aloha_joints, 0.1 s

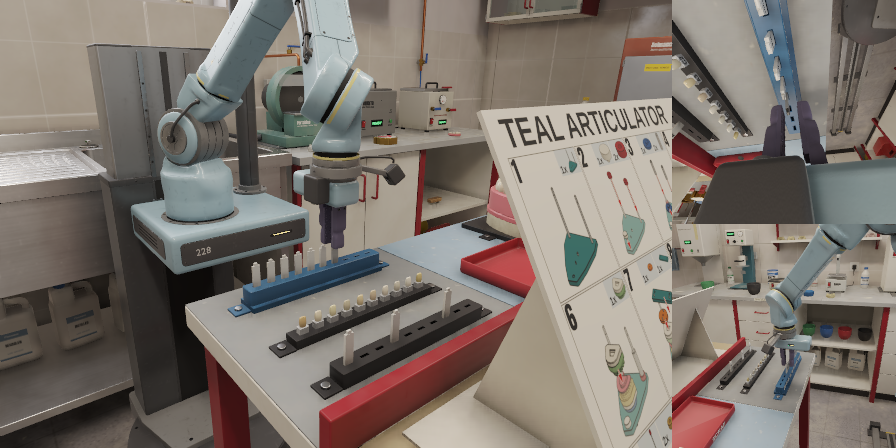R joints -28 36 -37 110 17 51 51, 533 14 66, 0 0 -100, -100 1 0, 14. Torso joints 531. Base. Camera 997 -347 283, -75 58 -32, 61 79 1
[-0.495, 0.635, -0.642, 1.926, 0.302, 0.887, 0.889, 0.19, 0.531, 0.000, 0.000, 0.000]

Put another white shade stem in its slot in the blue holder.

[-0.483, 0.627, -0.656, 1.873, 0.253, 0.956, 0.884, 0.19, 0.531, 0.000, 0.000, 0.000]
